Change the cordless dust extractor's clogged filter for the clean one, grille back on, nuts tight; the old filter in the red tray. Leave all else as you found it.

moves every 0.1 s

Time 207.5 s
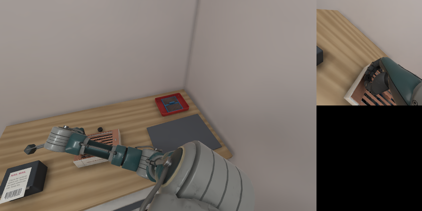C544 R406653339499600500459500591018t513532623i524563625m505565625r490542556l478542551e496629306 E436544

Rt508514496m500489496
R500498499t503506498i499497499m500495498
Rt500499500i500501500m500501500
Rt500499500
Rt501499500i500502500m500502500
R501498498t501498500i500503500m500502500
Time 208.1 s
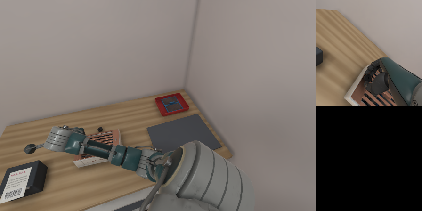C544 R406653339499600500460500592022t512529624i524565625m505568626r490542556l478542551e496629306 E436544

R501496498t501495500i500505500m500504500r500500501
R501493500500499500500t501489501i500512500m501510500r500499504l500498504
R502484506500491500500t501489501l500499503
R505478514500481500500m501505500r500497504l501497504
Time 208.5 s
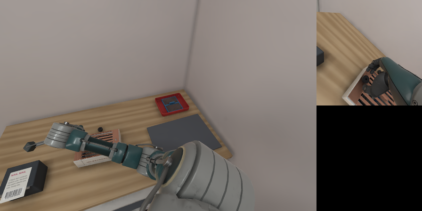C544 R406650339499600499456500590040t514520624i524575625m506576626r490541559l478540554e496628308 E436544

R510484529500470500500t501496500r500499505l501499504
R514496541500462500500l501499504
R516505549500458500500t501499500r500501503
R516507549499457500500r500500502l500500502
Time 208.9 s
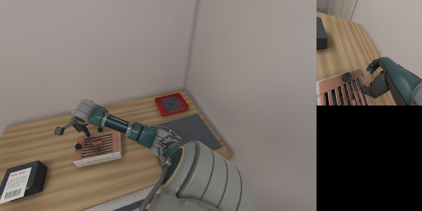C544 R411648357500600499415500552046t515517624i524577625m506577626r490541564l479539558e508620321 E436544

R515510547499458500500r500500502
R513515543500460501500
R511522535500463501500
R509528525500466501500
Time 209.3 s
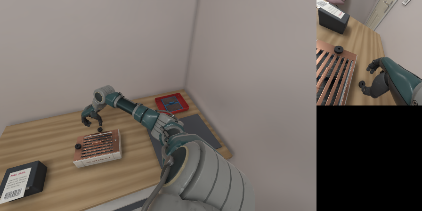C544 R416655373501600499400501501046t515516625i524577625m506577626r490540566l479539559e509610331 E436544

R505527513500472501500
R502523504501478501500
R501513499501487500500
hold
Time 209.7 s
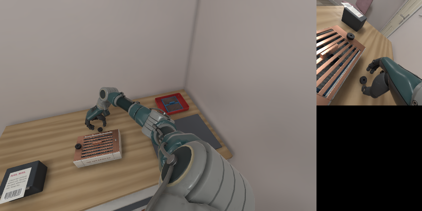C544 R417663376500600500403500475046t515516625i524577625m506577626r490540566l479539559e501607332 E436544

R501500498500499500500
hold
hold
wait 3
R501499500
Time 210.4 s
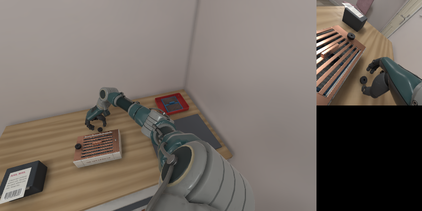C544 R417663376500600500403500475046t515516625i524577625m506577626r490540566l479539559e501607332 E436544

hold
hold
hold
R501506500t500505500i500495500m500495500
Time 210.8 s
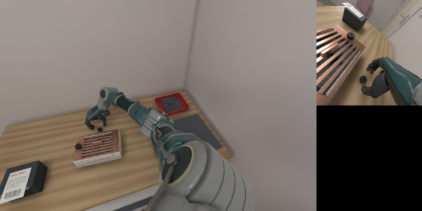C544 R417663376500600500403500475046t515516625i524577625m506577626r490540566l479539559e500607332 E436544

R501513501
R501515500t500505500i500495500m500494500
R501511499t500505500i500495500m500494500
R501506499t500505500i500495500m500494500
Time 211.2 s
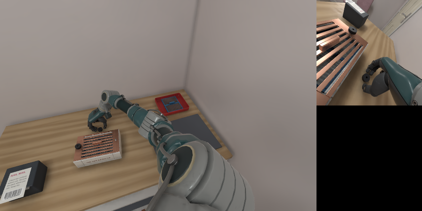C544 R417669377500600499403500475034t515522625i524571625m506570626r490540566l479539559e498608331 E436544

Ri500495500m500494500
Rt500505500i500495500m500494500
Rt500505500i500495500m500494500
Rt500505500i500495500m500494500
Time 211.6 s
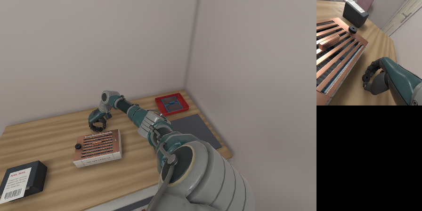C544 R417670377500600500403500475021t515527625i524565626m506562626r490540566l479539559e498608331 E436544

Rt500501500i500499500m500494500
Rm500494500
Rt500505499i499497499m500498499
R501497498t501513497i499494499m500497498r500500498l500500499
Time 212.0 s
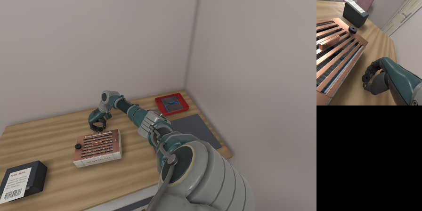C544 R417669377500600500403500475019t515527625i524564625m506559626r490540566l479539559e498608331 E436544

R501495498t501514497r500500497l501500497
R501489499t501514496i499494498m500495497
R501485499i499492498m500494497r500500497l501501497
R501488499m500493497r500500497l501501497
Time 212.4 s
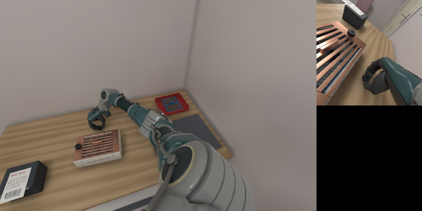C544 R417665377500600500403500475017t514529624i524564626m506559625r490540562l479539556e499607332 E436544

Rt502513496i499492498
Rt502514496r500500497l500500498
Rl500500498
R500496498500498500500t502515496m499493497r500501497l500500498
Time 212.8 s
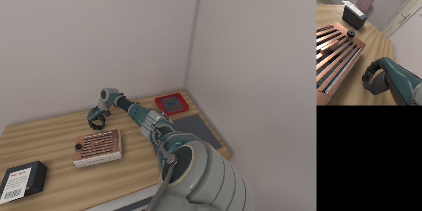C544 R417665377500600500403500475017t515529624i524564626m507559625r490540559l479540554e500607332 E436544

R501483498500488500500i498492497l500501498
R503469497500477500500r500501498
R510461490500467500500t503517495i498491497
R519462480500462500500t503518494i499490497m500492496r499501499l500501499
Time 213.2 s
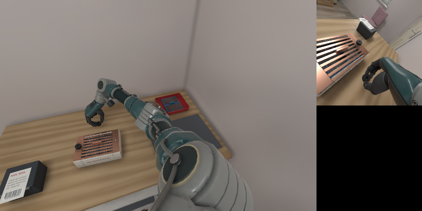C544 R419655376500600500414500449017t515529624i524564625m506559625r490541557l479541552e496601335 E436544

R528471472500460500500
R534481467499459500500t502518495
R537491464499459500500r500501499e517500504
R536496464499460500500e519501504
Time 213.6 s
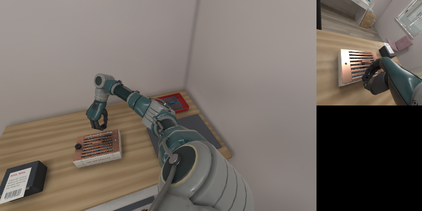C544 R433647362499600501461500408016t515530624i525563625m506558625r490542556l478542551e501600337 E436544

R533499467500464499500e520495507
R529499470499468499500e519489509
R524499476499475499500e517485510
R519500481499481499500e512488507
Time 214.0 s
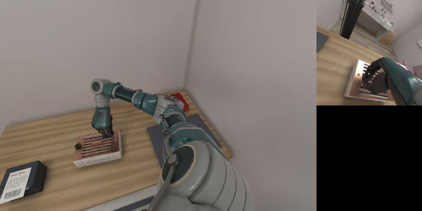C544 R443646352500600500502500400016t515530624i525563625m506558625r490543556l478542551e510596340 E436544

R511500489500489499500e506493504
hold
hold
R501499498499500500500
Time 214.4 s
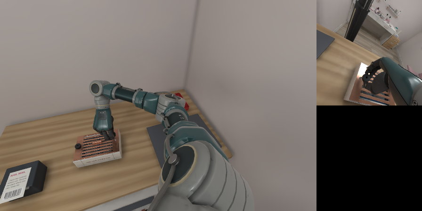C544 R445646350500600500508500400016t515530624i525563625m506558625r490543556l478542551e512594342 E436544

R501499498
hold
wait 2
R501501498
R502502498
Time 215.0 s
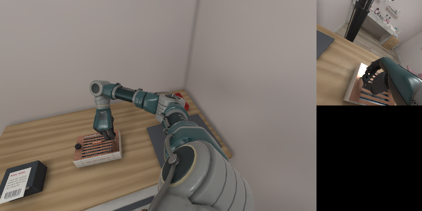C544 R445646350500600499509499400016t515530624i525563625m506558625r490543556l478542551e512595341 E436544

R503504498
R504504498
R504505497t503518495m499493497
R504504497
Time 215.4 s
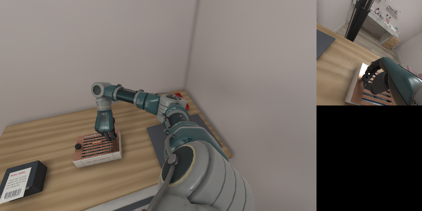C544 R446648349500600499508499400016t515530624i525563625m506558625r490543556l478542551e513595341 E436544

R503504498
R501505498
R500506498
R500506498
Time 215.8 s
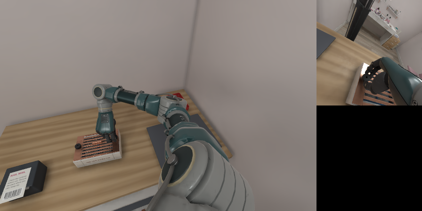C544 R447651349500600499509499400016t515530624i525564625m505558625r490543556l478542551e513596341 E436544

R501505499
R501505499
R501505499i497489497m500494498
R501505499
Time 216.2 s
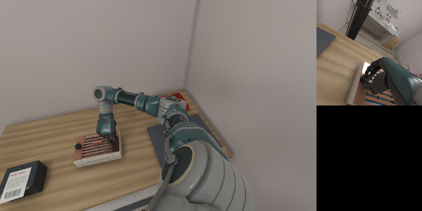C544 R447653349500600499508499400016t515530624i524564625m505558625r490543556l478542551e513597341 E436544

R501499499
hold
hold
hold
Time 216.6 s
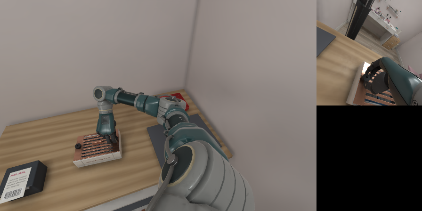C544 R447653349500600499509499400016t515530625i524564626m505558625r490543556l478542551e513597341 E436544

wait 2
R501500499501504500500
R502500499501521500500t503516495
R502501499501540500500
R502501499501551501500
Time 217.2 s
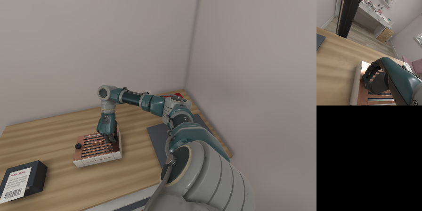C544 R447653349500600500490500400016t515530625i523564626m505558625r490543556l478542551e520597341 E436544

R502501499501554501500t503515496i499490497m501495498
R502501499500555501500
R502502499500554500500e548475499
R502502498500549500500i498491497
